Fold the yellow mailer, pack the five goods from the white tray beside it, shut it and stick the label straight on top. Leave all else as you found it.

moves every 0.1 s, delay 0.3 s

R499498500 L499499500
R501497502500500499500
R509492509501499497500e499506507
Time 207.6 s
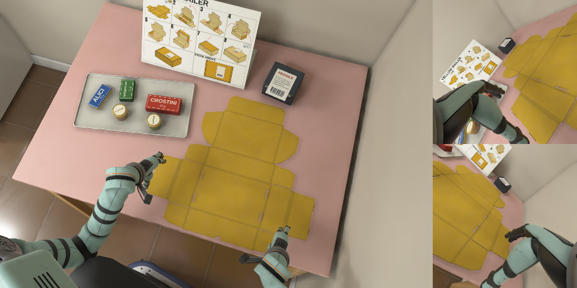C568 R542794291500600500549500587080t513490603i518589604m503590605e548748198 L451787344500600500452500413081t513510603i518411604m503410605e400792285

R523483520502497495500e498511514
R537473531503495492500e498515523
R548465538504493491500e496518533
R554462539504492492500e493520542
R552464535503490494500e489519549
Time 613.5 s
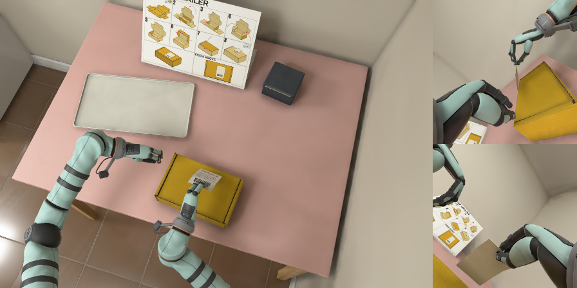C568 R487779331537553576521415549000t512535604i518543605m503545604e518791235 L451786354542591502409542495005t513470605i518452605m503452605e380770291

R502509499501499501500 L505500497
R500507497
R499507495501500500500e502501499 L500498498
R498509493502500499500
R498510492503500499500
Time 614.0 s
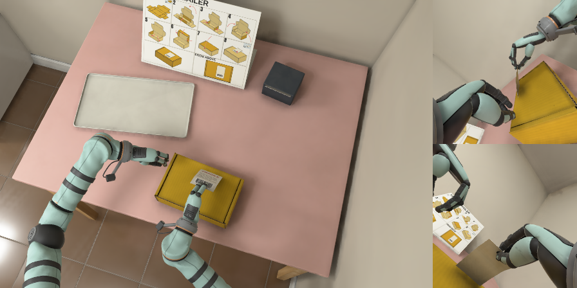C568 R488784332534553578524415547000t512535604i518543605m503545604e519793233 L456788352542591502409542495005t513470605i518452605m503452605e381772290

R498510492
R498511492
R498512493499500500500
R498511494498500501500
R499511494497500501500
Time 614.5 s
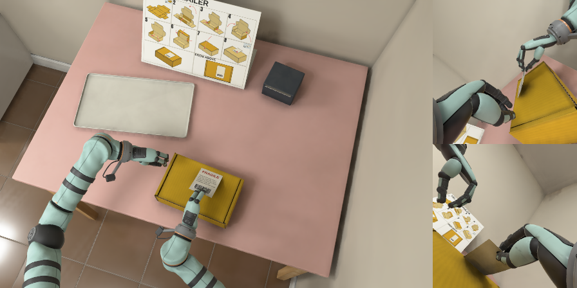C568 R487790329534550579523414544000t512535604i518543605m503545604e519795231 L456788352542591502409542495005t513470605i518452605m503452605e381772290

R500510495496500501500
R500505497
R500500498499500501500
hold
hold
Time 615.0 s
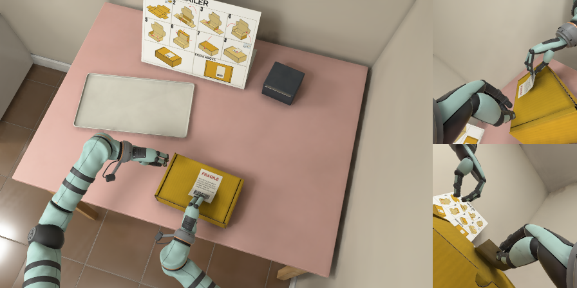C568 R486797326533554577525416549000t512535604i518543605m503545604e518798228 L455788352542591502409542495005t513470605i518452605m503452605e381772290

L514500495500501499500
L529502491500503499500
L536503490501504499500
L538503490501503498500
L538503489500503498500
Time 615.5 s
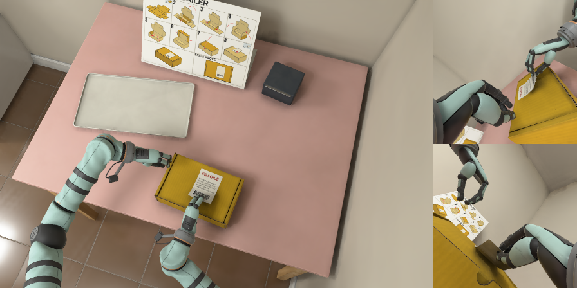C568 R486797326533555577525417549000t512535604i518543605m503545604e518798227 L460789351543590501410543497005t513470605i518452605m503452605e382773291

L538503488500504498500
L538503489500504499500
L537504489500503499500
L529508490501502498500
L518514491501502499500
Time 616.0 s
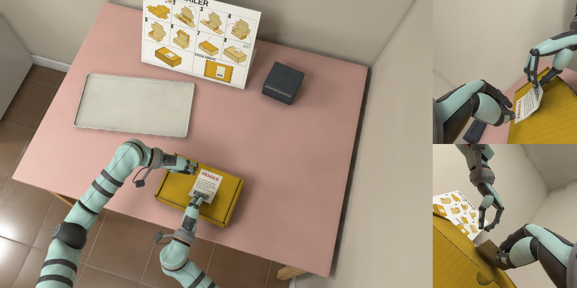C568 R486797326533555577525417549000t512535604i518543605m503545604e518798227 L480792346545589498411545503005t513470605i518452605m503452605e396775292

L508517493
L502516495
L500509496
hold
L500501498500500500500
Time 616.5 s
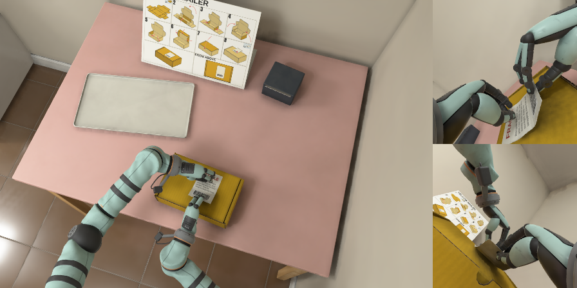C568 R486797326533555577525417549000t512535604i518543605m503545604e518798227 L492799342546588496412547507005t513470605i518452605m503452605e406777291

Lt501504501
hold
L500501498t501505502
L500502498t502506502
L501503498t502507502
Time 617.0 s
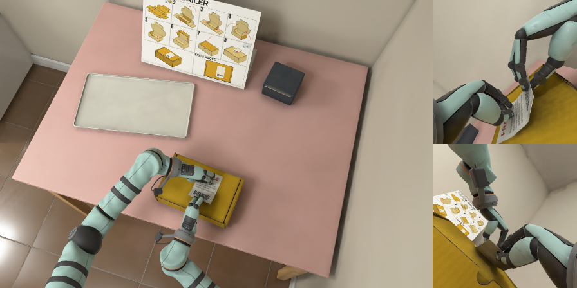C568 R486797326533555577525417549000t512535604i518543605m503545604e518798227 L491801341547588496412547507002t512466603i518452605m503452605e406778290

Lt502508502
Lt502509502
L500503499
Lt502510503
Lt502511503
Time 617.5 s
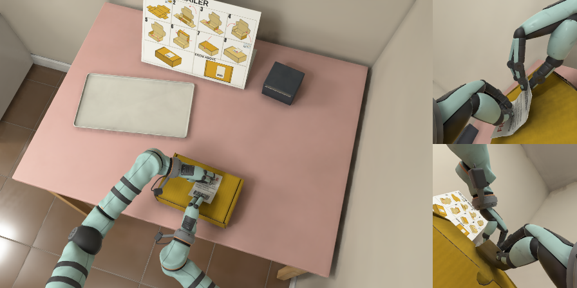C568 R486797326533555577525417549000t512535604i518543605m503544604e518798227 L491801341547588497412547507002t512466603i518452605m503452605e406779290

Lt502512503
Lt502513503
Lt502514503
Rt501510496i499489495m501495497 Lt502514503
Rt501508497i499492496m501496497 Lt502515503
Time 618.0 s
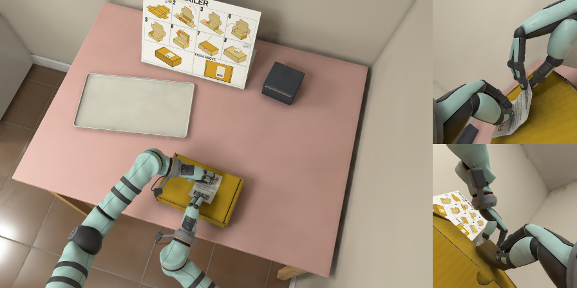C568 R486797326533555577525417549000t512535604i518543605m503544604e518798227 L491801341547588497412547507001t513466603i518452605m503452605e406779290

Rt500503499i500497499m500499499 Lt502515503
R501498500t499500500i500501500m499501500 Lt502516503
R501497500t500499500i500502500m499502500
R501497500t500498500i500502500m500502500 Lt502517504
R501497500t500498500i500503500m500503500
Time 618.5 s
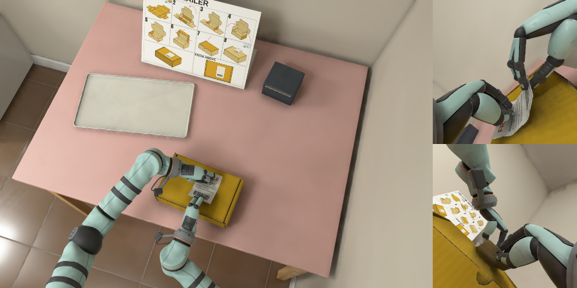C568 R486797326533555577525417549000t513535604i518543605m503545604e518798227 L491801341547588497412547507002t513467603i518452605m503452605e406779290

R501497500t500494500i500507500m500506501 L500504498t502518503
Rt500487500i500511500m500510501
R500498499t500486500
R499498496t500489499i500506500 Lt502519503
R498498493t500493499m501502500
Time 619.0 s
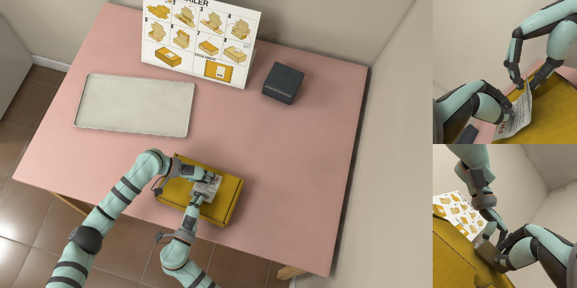C568 R486796327533555577525417549008t513529604i518549605m503550605e518798228 L492801341547588497412547507003t513467604i518452605m503452605e406778290

R496497490 L499504498
R495497487t500498500m500501500e500503496
R495498486t500503500e501503495 L500504499t500517502
R495498486t500505501e500505494 Lt500517502
R495498486t500505501e498506493
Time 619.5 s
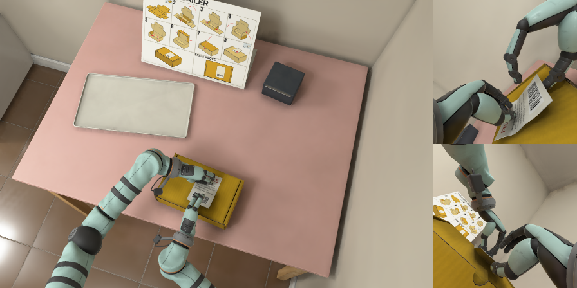C568 R484796323533555577525417549029t513515604i518557605m504557605e518799226 L491800341547588497412547507005t514470605i518452605m503452605e406778290

R495497486e498505493 Lt499516502
R496497488t500502500e498504495
R497498490e499503496
R498499495 Lt498515502
hold
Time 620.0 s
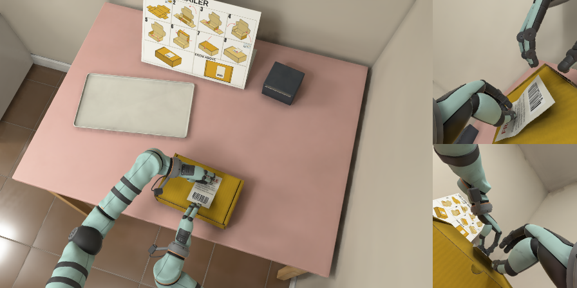C568 R481795316533555577525417549024t513520605i518557605m503558605e518802223 L492800341547588496412547507006t514471605i518452605m503452605e407778290

Lt498514502
hold
Lt497514502
Lt497513502
hold
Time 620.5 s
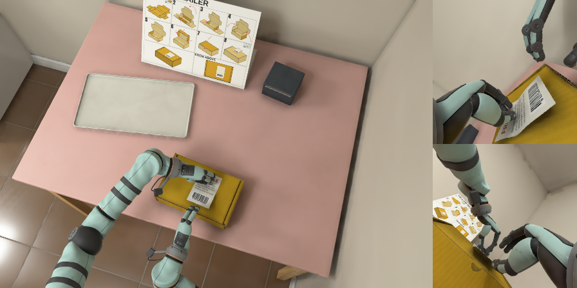C568 R481795314533555577525417549023t513521604i518557605m503558605e517803221 L492800341547588496412547507006t514470604i518452605m503452605e407778290

R501500501
hold
Lt497512502
hold
hold
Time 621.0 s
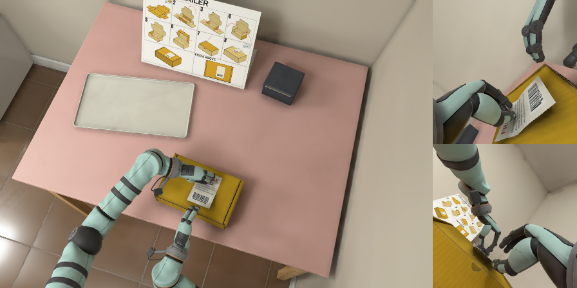C568 R481795314533555577525417549023t513521604i518557605m503558605e517803222 L491800341547588496412547507006t513470604i518452605m503452605e407778290

Lt497512502
Lt497511502
hold
hold
hold
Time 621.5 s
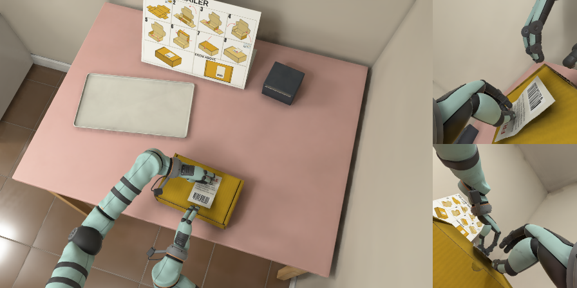C568 R481795314533555577525417549023t513521604i518557605m503558605e517803222 L491800341547588496412547507005t513470604i518452605m503452605e406778290

L501503502
L503502506t497511502
L504502509
L505502510t494510502
L505502510
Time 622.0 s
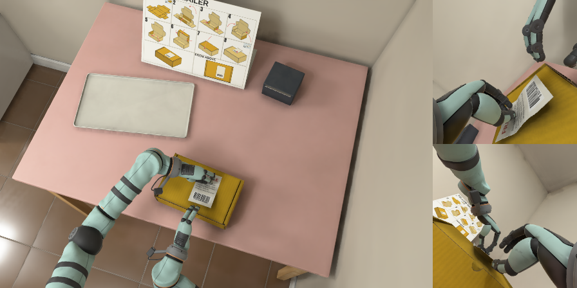C568 R481795314533555577525417549023t513521604i518557605m503558605e517803222 L492800342547588496412547507005t515470604i518452605m503452605e407778290

L504502509t493509502
L503503507
Lt492508501
hold
R500499500 Lt492509500
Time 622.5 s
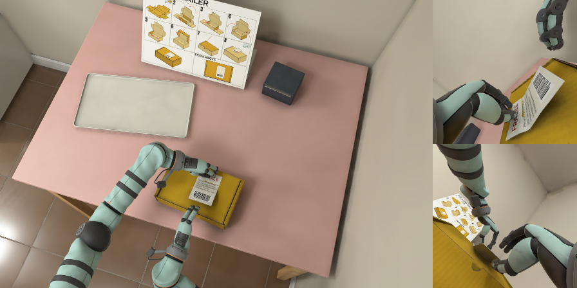C568 R481795314533555577525417549023t513521604i518557605m503558605e517803222 L494800347547588496412547507006t515470605i518452605m503452605e414773292

Lt492509500
L500502500
hold
R502497502497500501500t500505500i500496500m500495500
R503495506492500503500i500491500
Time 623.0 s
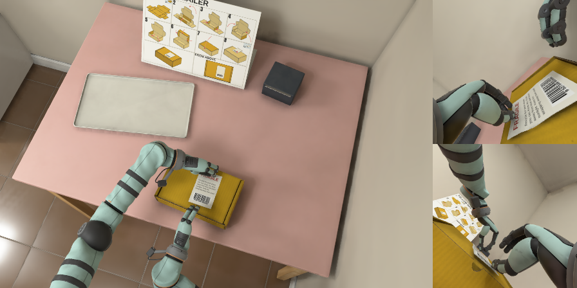C568 R481795315533555577525417549023t513521604i518557605m503558605e517803222 L494800347547588496412547507005t512469604i518452605m503452605e415772292

R504493509487499504500i500496500m500495500
R505492512484498505500t500504500i500496500m500495500 L499501500t496509501
R507493515485498505500t500504500i500497500m500495500
R509495520487498505500t500504500e499487517 Lt497508501
R510499524491499503500t500504499m500498499e502485518
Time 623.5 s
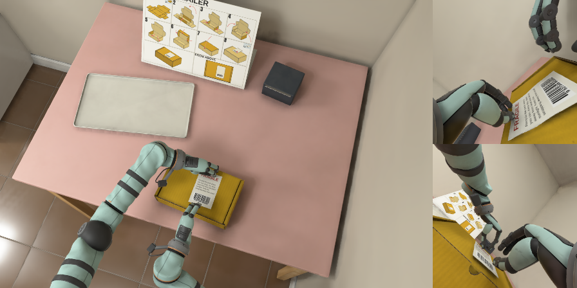C568 R482794317530567568528426561013t513526604i518551605m503552605e516801223 L494800347547588496412547507005t511470604i518452605m503452605e415772292

R511503525t501514495i499491497m501495498e504485516
R511507523t500503499i500499499m500499499 Lt498508502
R510510519t501508497i499495498m500497499
R507513513t501507497i500495498m500498499 Lt498507502
R504514508t502513494i499491496m500496498 Lt499507502
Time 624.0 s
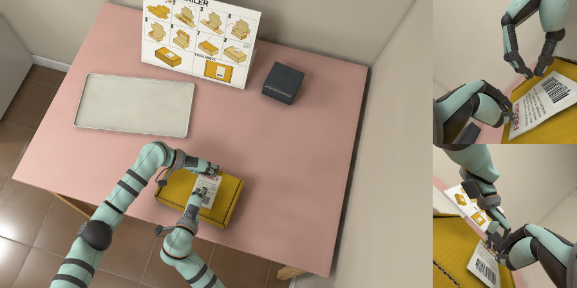C568 R487794330524579556531439573000t513535602i518545604m504546604e515795232 L494800348547588496412547507005t511470604i518452605m503452605e415772292

R503511504t501506498i500495498m500499500
Rt500493503i500504501m500504502
R501500500t500492503i501504502
Lt500507501
Ri500501501
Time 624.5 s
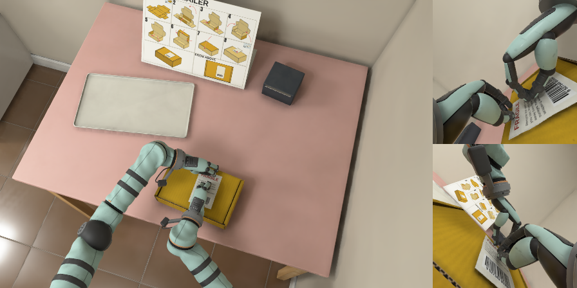C568 R490801335525579556531439573000t513538602i517545604m503544603e516792234 L494800348547588496412547507005t511469604i518452605m503452605e415772292

R500500499t500495502
Rt500494502
Lt501508502
Rt500493502
R500500499 Lt501507502
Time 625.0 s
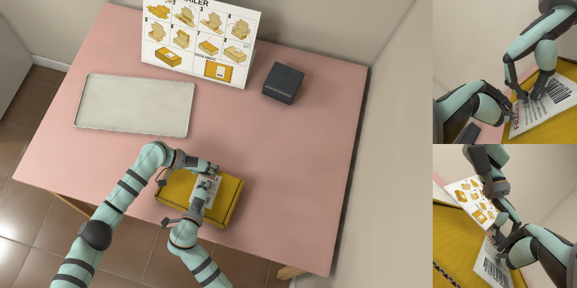C568 R490801335524579557531438573001t513534603i518548606m504548605e516792234 L494800348547588496412547507005t512469604i518452605m503452605e415772292

Rt499492502
hold
Rt499491502 Lt501507502
R499501497
R498501493t500490502 Lt502507502
R497500490 Lt502507501
R496501489t500489502
R496501489
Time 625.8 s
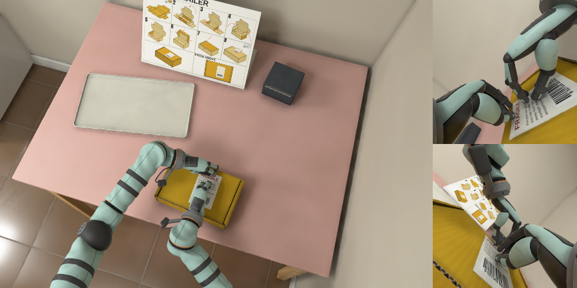C568 R489801335524579557531438572002t513533604i518548606m504548605e516792234 L494800348547588496412547507005t512469605i518452605m503452605e415772292

R496501489t499489502 L500500498
R496501489
R496501488 L500501498
R496501488t499489502
R496500489
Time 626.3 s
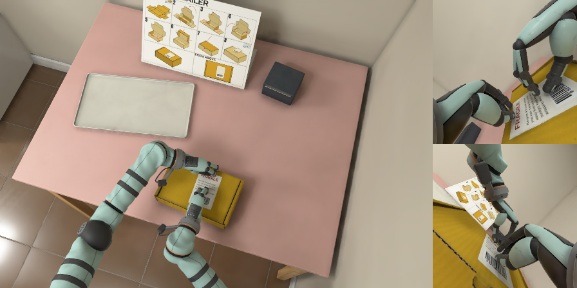C568 R487801330524579557531438572003t513532604i518548606m504548605e516796230 L494800348547588496412547507005t513470604i518452605m503452605e415772292

R497501492
R499501495t499490502
hold
R501501499
Lt502506502
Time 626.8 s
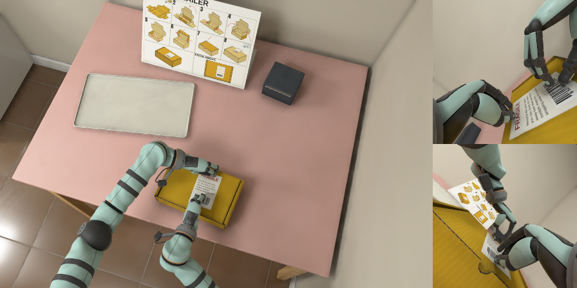C568 R485801325524579557531438572005t513530604i518548606m504548605e514799227 L494800348547588497412547507005t512470604i518452605m503452605e415772292

hold
R500501500 L501501498
R499501500t499491502 L502501498t502506501
R498501500 L503502497t502505501
L503502497
R499501500t502491502
R500501500
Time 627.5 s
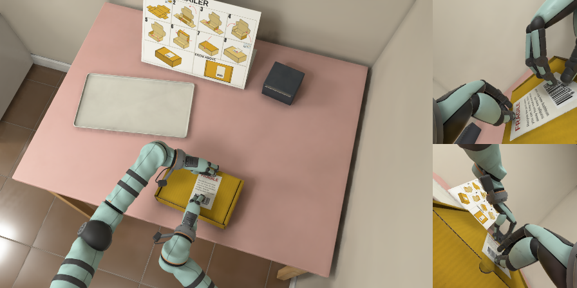C568 R484801324524579557531438573005t512530604i518548606m504548605e514799227 L494800348547588497412547507006t512470605i518452605m503452605e415772292

Rt503491502 Lt502504501
hold
R500494500t504485502i500505500m500506501 L501495499t502510501i500494500m500494500
R500482500t504478501i500511500m500512500e505492509 L501483499t502517501i500489500m500489500
R504471496499499501500t503473499i500516500m500515500e511489511 L496471498500498500500t501521499i500484500m500485500
R509465489497497501500t500484498i500518500m500516500e512493505 L489466494500496501500t499516499i500483500m500484500
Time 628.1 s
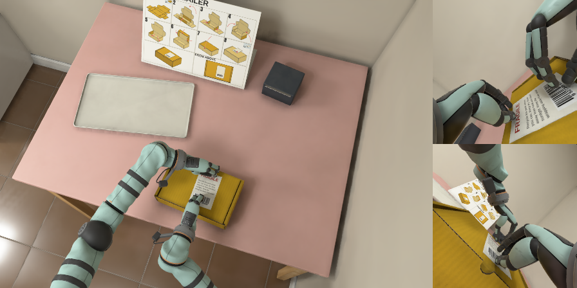C568 R484801325524579557531438573005t511530604i518548606m504548605e514799227 L495800347547588497412547507006t513470605i518452605m503452605e415772292

R516466480494494501500t499496498m500512500e515499498 L479470489499492502500t498508499m500488500
R526472470490492502500t498503500e530499495 L469479486499487503500t499502500
R532477465488490503500t499504500e543493496 L463486484498485503500m500497500
R534478465487489503500e541492494 L462488484498484503500i500499500
R534478464487489503500e527497492 L462488484498484504500
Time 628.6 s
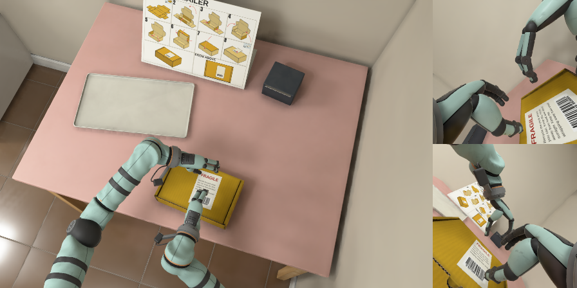C568 R488787321520582554528443577051t514504605i518568606m503568605e519796229 L490787346545589499411545500048t513493605i518432606m503432605e404772293

R533478464486490503500e515500493 L461487484498484504500
R531480467487490502500e514497496 L460488484498484504500
R526483472489492502500e514494498 L461488485498484504500
R518488480492495502500e509495500 L461488486498484504500
R509494491e504497501 L461487486497483505500
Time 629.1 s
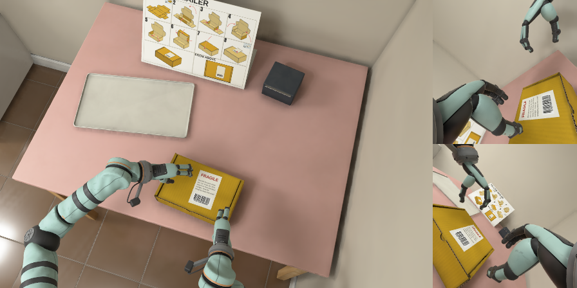C568 R505776301506593536513464592050t513508605i518571606m503570605e536795225 L469781338537592510412539472050t513492605i518430605m503430605e375772288

Re501499501 L461487486497483505500
L461487486498484504500
L464488487499485504500
L469490488499487504500
L479492492499491503500
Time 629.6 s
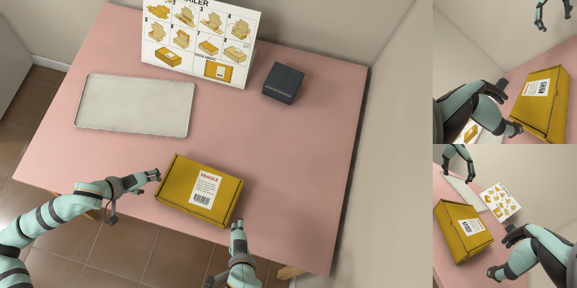C568 R512771292501597526505474596050t513508605i518571606m503570605e540793225 L448775330526595517423531444050t513492605i518430605m503430605e354762280

L491496497499496502500
L498498499
hold
hold
hold
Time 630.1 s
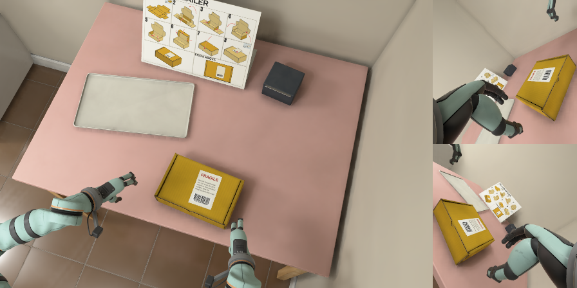C568 R512771292501597526506474596050t513508605i518571606m503570605e540793225 L434771325518596520434526430050t513492605i518430605m503430605e344752273

hold
R500498497
hold
hold
hold
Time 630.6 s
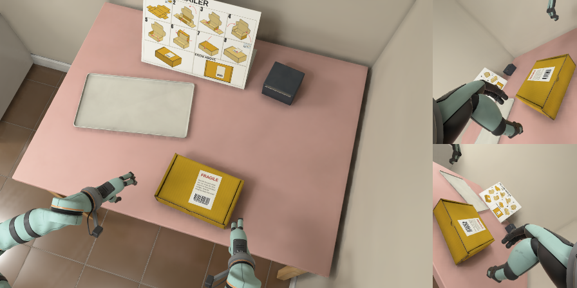C568 R512771292501597526506474597050t513508605i518571606m503570605e540793225 L434771325517597519434526430050t513492605i518430605m503430605e344752273

hold
hold
hold
hold
hold
